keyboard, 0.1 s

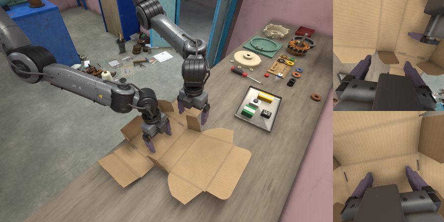R -14 611 350, 22 96 -18, -63 0 -78, 94. L 115 526 417, 10 99 -8, -77 13 62, 94. Base. Camera 1409, 1 77 64, 100 -2 0

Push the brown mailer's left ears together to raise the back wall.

L> f8 w1
